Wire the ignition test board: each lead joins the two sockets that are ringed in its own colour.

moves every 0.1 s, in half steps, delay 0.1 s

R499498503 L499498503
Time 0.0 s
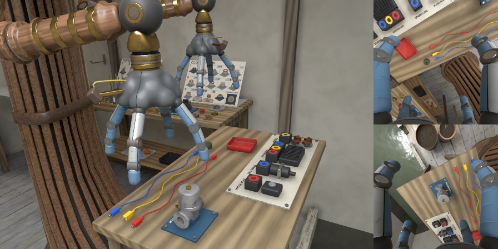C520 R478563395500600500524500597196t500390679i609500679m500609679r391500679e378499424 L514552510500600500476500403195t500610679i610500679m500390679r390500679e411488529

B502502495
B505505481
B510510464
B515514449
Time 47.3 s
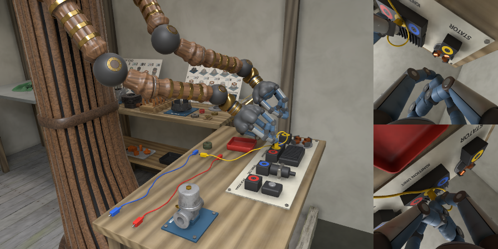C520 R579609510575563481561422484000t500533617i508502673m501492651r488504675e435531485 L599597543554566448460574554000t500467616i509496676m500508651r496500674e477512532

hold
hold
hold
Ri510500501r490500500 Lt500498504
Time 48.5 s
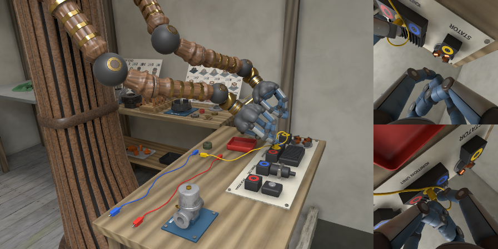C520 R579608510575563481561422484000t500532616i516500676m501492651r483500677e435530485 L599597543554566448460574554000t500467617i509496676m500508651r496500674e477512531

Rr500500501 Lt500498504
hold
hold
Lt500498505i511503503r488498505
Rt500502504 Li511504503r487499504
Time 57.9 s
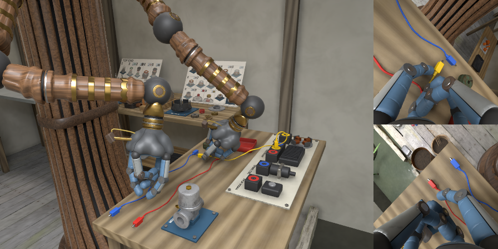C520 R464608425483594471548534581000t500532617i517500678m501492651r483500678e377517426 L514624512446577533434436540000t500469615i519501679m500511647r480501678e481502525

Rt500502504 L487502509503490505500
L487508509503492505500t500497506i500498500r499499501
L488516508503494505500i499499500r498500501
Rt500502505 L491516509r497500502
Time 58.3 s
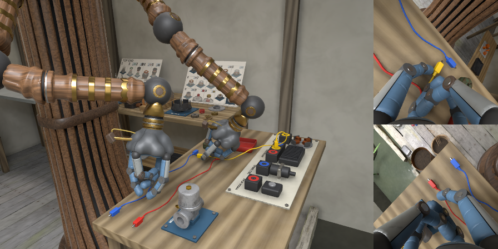C520 R464608425483594471548534581000t500533617i517500678m501492651r483500678e377517426 L513624512443576531433435536000t500469615i520501679m500511648r481500678e481502525

Lt500497505i501497501
Lt500497504i503495502r495496503
Li506491503r493492504
Li508488504r491489505
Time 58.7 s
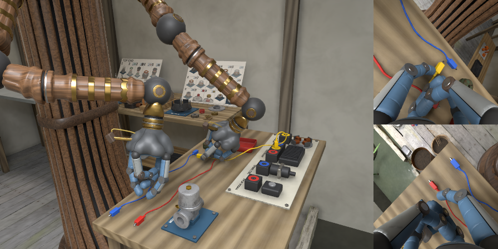C520 R464608425483594471548534581000t500533616i517500678m501492651r483500678e377517426 L512625512442575531434434535000t500469616i517503678m500510650r483503678e484503527

Lt500497505i510485504r488486505
Rt500502504
hold
hold
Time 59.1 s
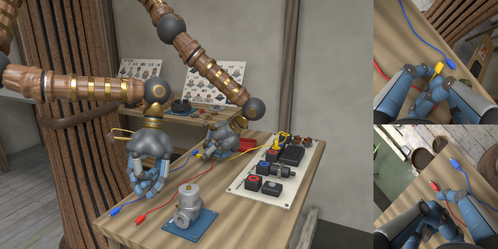C520 R464608425483594471548534581000t500533617i517500678m501492651r483500678e377517426 L512624512441574531434433535000t500468616i518500678m500509650r483500678e484503527

Rt500502505 L496508506e504498500
L496502506e497494495
L497498504
L499498503
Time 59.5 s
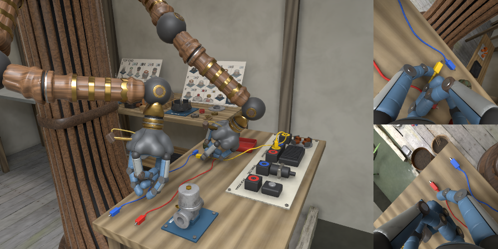C520 R464608425483594471548534581000t500533616i517500678m501492651r483500678e377517426 L512624512441574531434433534000t500468617i518498678m500509651r482498678e484502526

L497498499
L497500499t500498505i499509500r502508499
Rt500501504 L497502499i498515499r505513497
Li496516498r509516494
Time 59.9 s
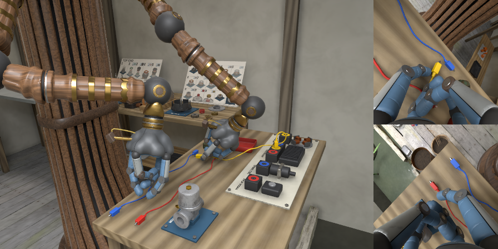C520 R464608425483594471548534581000t500533617i517500678m501492651r483500678e377517426 L512623512441574531434433534000t500468616i521494680m500509651r477495681e483501525

Li498503499r503503498
Rt500502505 Li500495500r499495501
Lt500498504i501492500r497492502
Lr498495502
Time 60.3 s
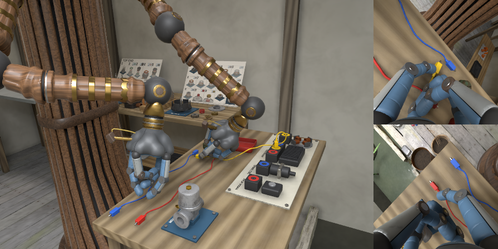C520 R464608425483594471548534581000t500533616i517500678m501492651r483500678e377517426 L511623512441575531434434535000t500468617i519505679m500509651r483506677e482501525

R499498503 Li501497500
hold
L497494504t500498505r500499500
Rt500502504 L497488504
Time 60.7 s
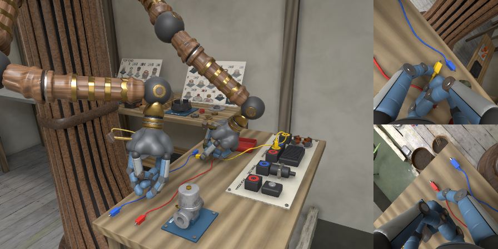C520 R464608425483594471548534581000t500533617i517500678m501492651r483500678e377517426 L511623512441575531434434535000t500468616i520500678m500509651r481501679e482501525

L498486501
L498486501
Rt500502505 L496490500
L496494497t500498504
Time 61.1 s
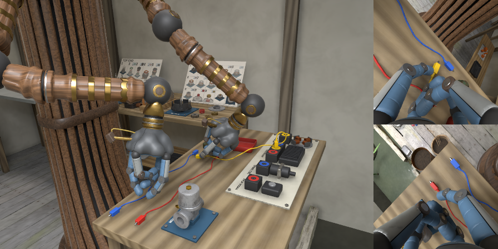C520 R464608425483594471548534581000t500533617i517500678m501492651r483500678e377517426 L511621511441575531434434535000t500468617i520500679m500509651r481500679e480499522

hold
hold
L497498504
Lt500498505
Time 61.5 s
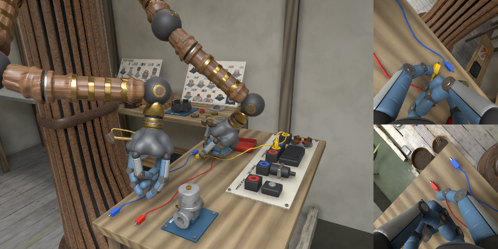C520 R464608425483594471548534581000t500533617i517500678m501492651r483500678e377517426 L511620511441575531434434535000t500468616i520500679m500509651r481500679e480499522

Rt500501504
L498500505499492498500
L500500509499482498500
Rt500502505 L500502509499478498500
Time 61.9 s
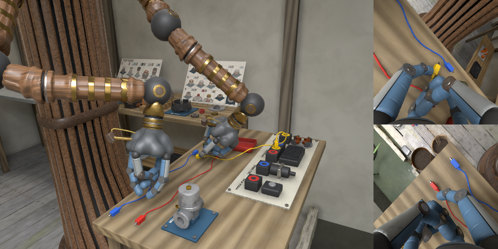C520 R464608425483594471548534581000t500532617i517500678m501492651r483500678e377517426 L511620511441575529432434533000t500468616i520500679m500509651r481500679e479499522

L499504507498476496500t500498504
L499506507498482496500
L498508505499492498500
L497508504
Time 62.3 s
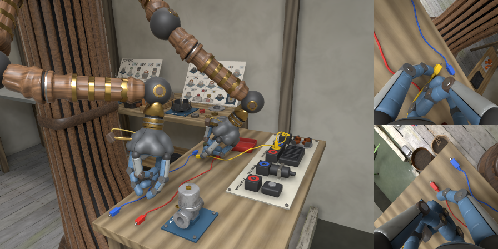C520 R464608425483594471548534581000t500533616i517500678m501492651r483500678e377517426 L511621512439577519427436522000t500468616i520500679m500509651r481500679e479498521

L497508504t500498505
Rt500502504 L500508504
L500508504
hold
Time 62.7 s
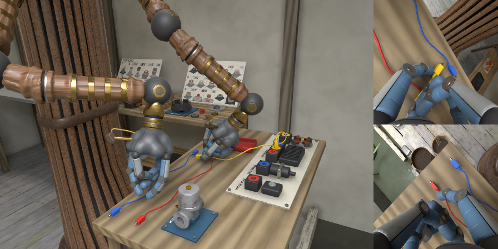C520 R464608425483594471548534581000t500533617i517500678m501492651r483500678e377517426 L511624512439577519426436522000t500468616i520500679m500509651r481500679e480499522

Rt500502505 Lr499499500
Li500499501r498498500
Lt500498504i500498502r497497501
Li501497502
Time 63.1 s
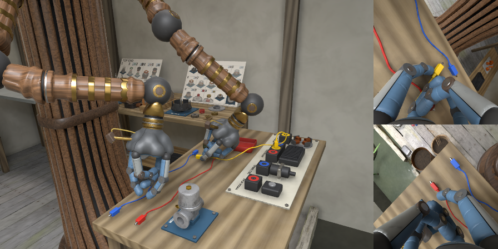C520 R464608425483594471548534581000t500533616i517500678m501492651r483500678e377517426 L511624512439577519426436522000t500468617i519501678m500509651r481501679e480499522

Lr497496501
Lt500498505i504496502
Rt500501504 Li505495502r498496502
L498504505
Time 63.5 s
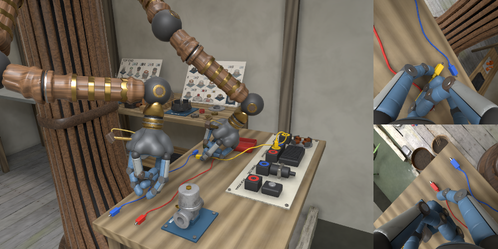C520 R464608425483594471548534581000t500533617i517500678m501492651r483500678e377517426 L511624512438577518426436522000t500468616i518501679m500509651r480500679e480499522

L498506505
Rt500502505 L497506504i501499499r499500500
Li501499499
Lt500498504i502498499r498500500
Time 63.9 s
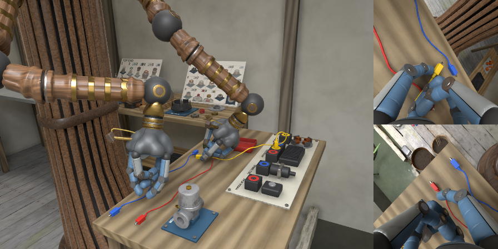C520 R464608425483594471548534581000t500532616i517500678m501492651r483500678e377517426 L511624512438577519427436522000t500468617i519501679m500509651r481500679e481500523

Li502496500
Li502495500r497497501
Lt500498505i502493502r497495502
Rt500502504
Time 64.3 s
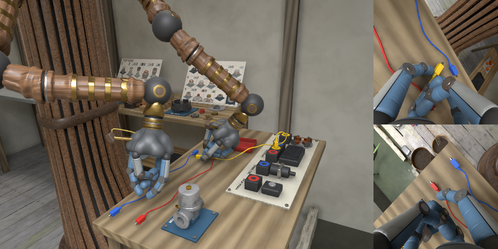C520 R464608425483594471548534581000t500532617i517500678m501492651r483500678e377517426 L511624512439577519426436522000t500468616i520501677m500509651r481502678e480500523

hold
Li501500502r500499501
Rt500502505 Li490500499r510499499
Li481500490r519499489
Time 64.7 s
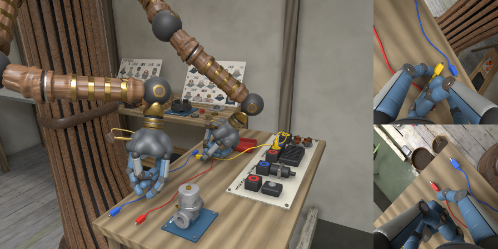C520 R464608425483594471548534581000t500533616i517500678m501492651r483500678e377517426 L511624511438577519427436522000t500468617i519500678m500509651r480501679e481500523

Lt500498504i483498490r517498490
Li490498493r511497493
Li494500497r506500497
Lt500497505i495500497
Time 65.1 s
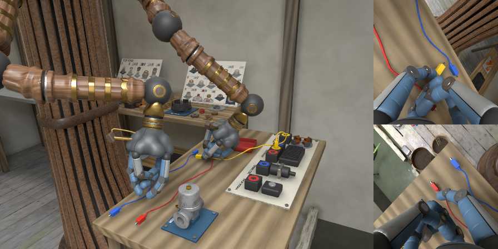C520 R464608425483594471548534581000t500533617i517500678m501492651r483500678e377517426 L511624511439577519426436522000t500468616i510501675m500509651r490500675e480500523

Rt500501504 Lr505500497
hold
hold
Rt500502505
hold
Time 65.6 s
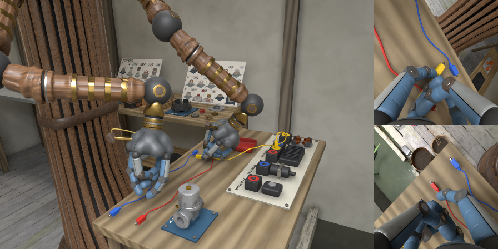C520 R464608425483594471548534581000t500532616i517500678m501492651r483500678e377517426 L511624512439577519426436522000t500468617i510501675m500509651r490500675e480500523

hold
Lt500498504i480499486r520500486
hold
Lt500498505
Rt500502504
hold
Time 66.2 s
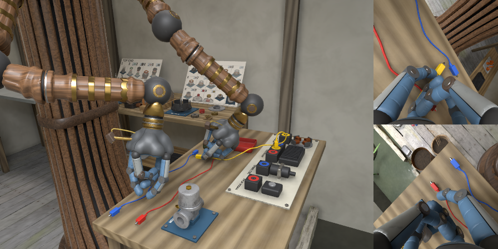C520 R464608425483594471548534581000t500533617i517500678m501492651r483500678e377517426 L511624512439577519426436522000t500468616i510500675m500509651r490500675e480500523

hold
Rt500502505
hold
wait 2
L497482504e505488493
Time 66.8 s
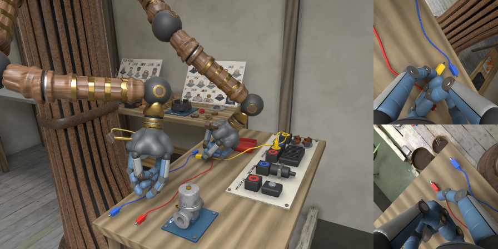C520 R464608425483594471548534581000t500533616i517500678m501492651r483500678e377517426 L511624512439577519426436522000t500468616i510500675m500509651r490500675e480500523

L497462504
Rt500501504 L504442503497500499500
L509430509496502497500
L518422513492504488500e461446452
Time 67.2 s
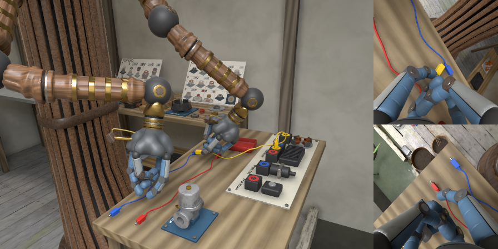C520 R464608425483594471548534581000t500533617i517500678m501492651r483500678e377517426 L511617512439577518426437522000t500468616i510500675m500509651r490499675e477494517

Rt500502505 L527422522488506479500e448440450
L537422533484510472500e444440454
L545422542481512467500e447446461
L557422552478514464500
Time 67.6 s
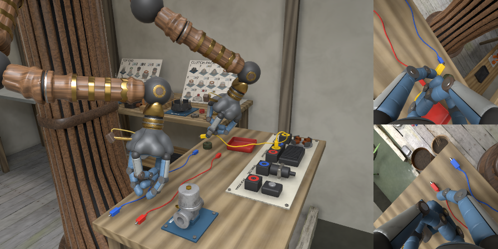C520 R464608425483594471548534581000t500533616i517500678m501492651r483500678e377517426 L518601516452587512419451531000t500468617i510500675m500509651r490499675e465481506

L567426558476514461500
L571438558475514459500
Rt500502504 L573450558474514457500
L576462554472514458500e505502502
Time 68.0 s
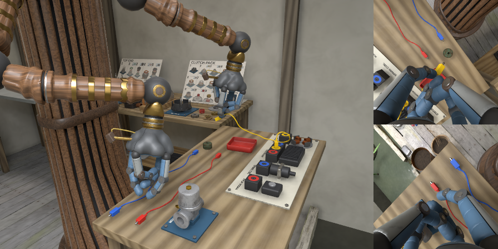C520 R464608425483594471548534581000t500532617i517500678m501492651r483500678e377517426 L533585527481598497413484546000t500468616i510500675m500509651r490499675e456472501

L579472550472514458500e518516509
Rt500502505 L582484549474514457500e527534518
L587494544473514455500e536550527
L593504543472514456500e548564539
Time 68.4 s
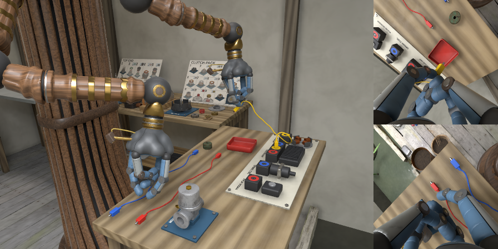C520 R464608425483594471548534581000t500533616i517500678m501492651r483500678e377517426 L552578537511597477419522555000t500468617i510500675m500509651r490500675e460476503

L598516541472514456500e559574551
L597528534470512457500e562576558
L596536526471512459500e564574566
Rt500502504 L587542517476510465500e557566565
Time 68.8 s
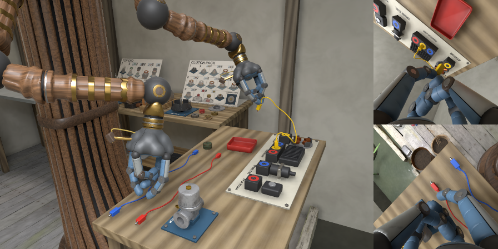C520 R464608425483594471548534581000t500533617i517500678m501492651r483500678e377517426 L574581544537582456438557554000t500468616i510500675m500509651r490500675e472490513

L573544508481508471500e548554561
L559544498486504480500e541540551
Rt500502505 L549544491e535524539
L538540486496500497500e528514529
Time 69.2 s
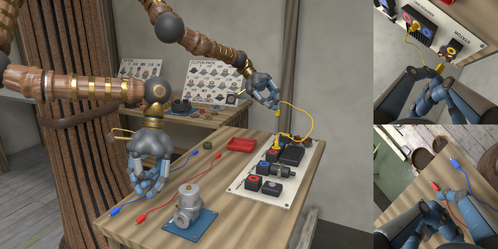C520 R464608425483594471548534581000t500533617i517500678m501492651r483500678e376517426 L592589546549566443456575548000t500468617i510500675m500509651r490500675e483502526

L527536487e520510523
L513524491
L503508496
hold
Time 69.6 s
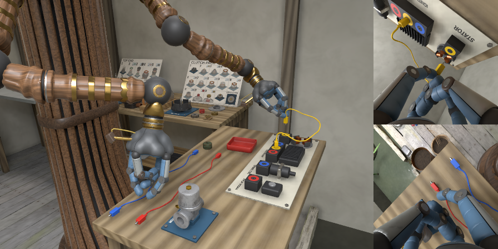C520 R464608425483594471548534581000t500533617i517500678m501492651r483500678e376517426 L599596543550564442457577548000t500468616i510500675m500509651r490500675e487504531

Rt500501504
hold
hold
Rt500502505
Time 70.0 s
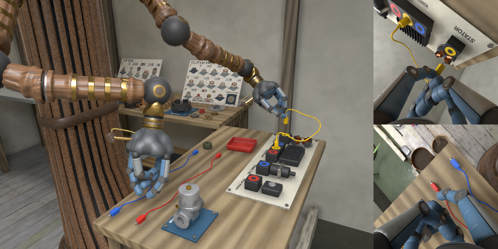C520 R464608425483594471548534581000t500532617i517500678m501492651r483500678e376517426 L599596543550564442457577547000t500468616i510500675m500509651r490500675e487504531

L501502502
hold
hold
hold
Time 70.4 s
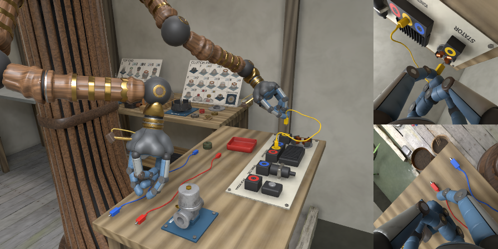C520 R464608425483594471548534581000t500533616i517500678m501492651r483500678e376517426 L599597543550564442456577547000t500468617i510500675m500509651r490500675e487505531

L498510501
Rt500502504 L497524499502500499500
L496530500
L496530502
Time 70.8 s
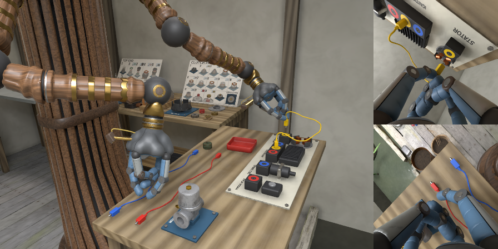C520 R464608425483594471548534581000t500533617i517500678m501492651r483500678e376517426 L599599543550565442457576548000t500468616i510500675m500509651r490500675e487506532

Rt500502505 L499522503e508508512
L498516501e509504509
L499510503e507504505
L499508503e505504506
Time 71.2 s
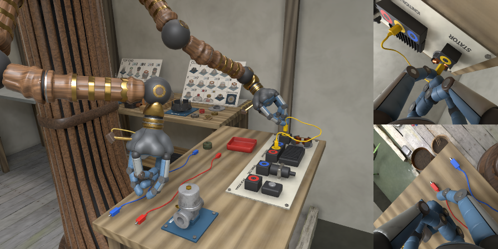C520 R464608425483594471548534581000t500533616i517500678m501492651r483500678e376517426 L599605542550565442457576548000t500468617i510500675m500509651r490500675e487508534

L499508503e506504508
L499510503e504504509
Rt500501504 L497510504e504506509
L497512504e504506509
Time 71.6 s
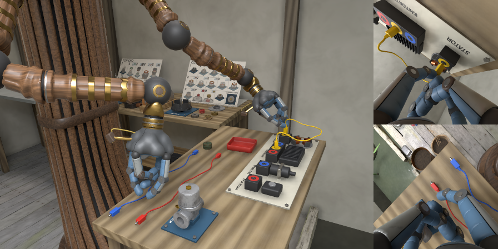C520 R464608425483594471548534581000t500533617i517500678m501492651r483500678e376517426 L599607542550565443457576548000t500468616i510499675m500509651r490498675e488509535

Le505504506
Rt500502505
hold
hold
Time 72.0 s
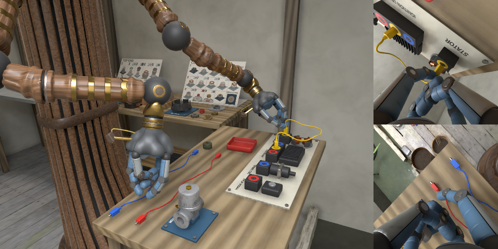C520 R464608425483594471548534581000t500533616i517500678m501492651r483500678e377517426 L599608543551564442457577548000t500468617i510497675m500509651r490497675e488509535

L497508504
L497514504
L497518504
Rt500502504 L497520504
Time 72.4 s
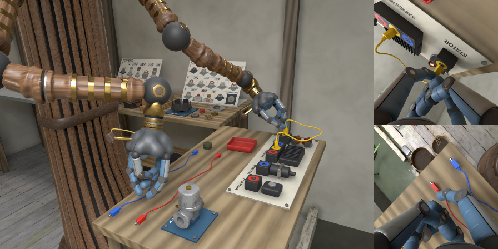C520 R464608425483594471548534581000t500532617i517500678m501492651r483500678e377517426 L599609543551564442457577548000t500468616i510495675m500509651r490495675e488510536

L497520504
L496520504
Rt500502505 L496522504
L496526504t500498504
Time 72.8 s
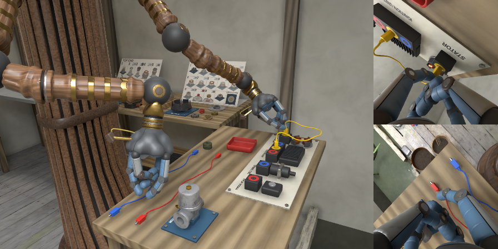C520 R464608425483594471548534581000t500533616i517500678m501492651r483500678e377517426 L598611543551564442457577548000t500468617i510491674m500509651r490491674e488511537

hold
hold
L498512501
L500504500e507494496
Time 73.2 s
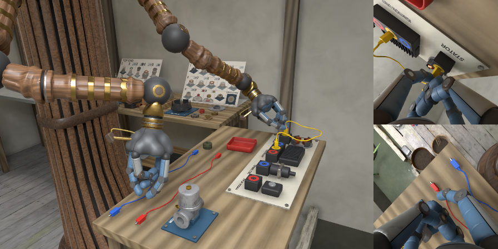C520 R464608425483594471548534581000t500533617i517500678m501492651r483500678e377517426 L598611543551563442458577547000t500468616i510489674m500509651r490489674e487512538

Rt500501504 L501496497e505490493
L501490497e504492494
L500490500e503494496
Rt500502505 L498492501
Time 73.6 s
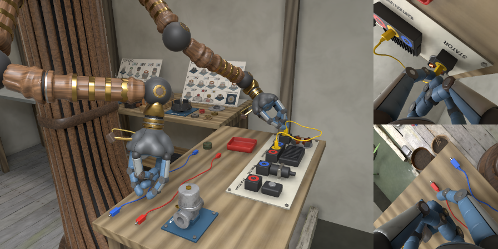C520 R464608425483594471548534581000t500532616i517500678m501492651r483500678e377517426 L599609543550564442457577548000t500468616i510497675m500509651r490497675e488510536

Li480502486r520502486
L496496502500502500500
Li480500486
hold
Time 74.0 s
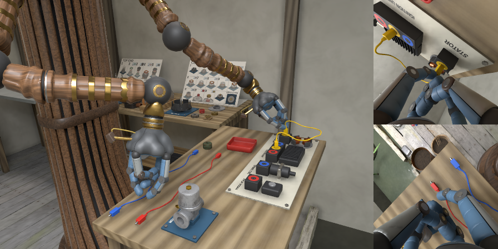C520 R464608425483594471548534581000t500533617i517500678m501492651r483500678e376517426 L599609542550565442457576548000t500468616i509499675m500509651r490499675e488510536

Lt500498505i503500499r498500498
Rt500502504 Li510500501r490500501
Lr490500501
Li511500501r490500500
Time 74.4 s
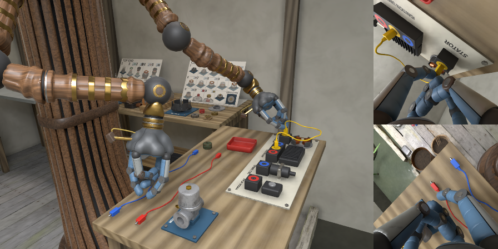C520 R464608425483594471548534581000t500533617i517500678m501492651r483500678e376517426 L598609542550565442457576548000t500468616i514499674m500509651r485499674e488510536

Rt500502505 Li507501503r495501502
Lt500498504i502501503r499501503
Li499501503r502501503
Lr502501502
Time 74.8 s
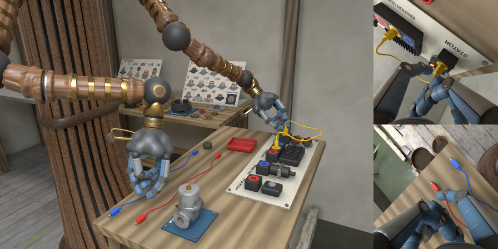C520 R464608425483594471548534581000t500533616i517500678m501492651r483500678e376517426 L598609542550565442457576548000t500468617i522500678m500509651r478499677e488510536

Li498500501
Lt500498505
Rt500501504
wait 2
R499506503t500502505 L485492514
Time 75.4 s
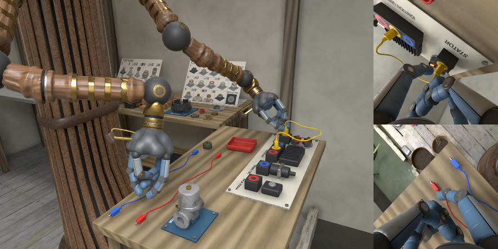C520 R464608425483594471548534581000t500532616i517500678m501492651r483500678e376517426 L598609542550565442457576548000t500468616i520500679m500509651r480500679e488510536

R498512501 L468484525t500498504
R498516501498500501500 L455480522504504500500e474500484
R498516501496500502500 L450480511511510499500e467498478
R498516501495500503500 L447482502518518500500e457500477
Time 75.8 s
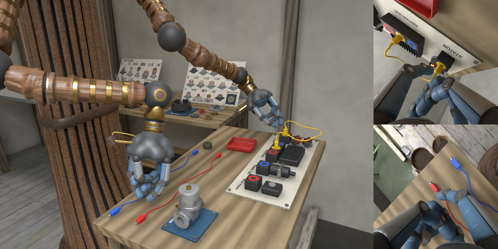C520 R464611425482594470548535580000t500533617i517500678m501492651r483500678e377518426 L591605546549566443458575551000t500468616i520500679m500509651r480500679e483510533

R499516503493500504500 L444484490528524502500t500498505
R499514503489500505500t500502504 L439484477537532502500
R499514503487500506500 L432484467542538504500e422502474
R499514503488500508500 L429484457545540505500e418498474
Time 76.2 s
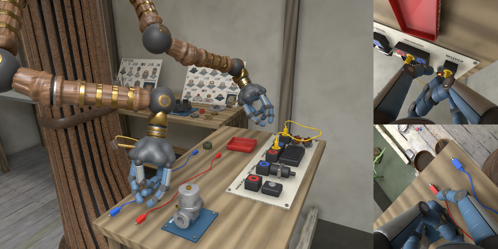C520 R464615424479591464547542578000t500533617i517500678m501492651r483500678e381519428 L577602543537579451471560575000t500468616i520500679m500509651r480500679e470510527

R499512503488500508500t500502505 L427486447544540503500e412498476
R499512503486500507500 L426490441546540502500t500498504e411498482
R499512503486500507500 L425490439546540504500e413498487
R499512503488500508500 L425494439546540504500e420500495
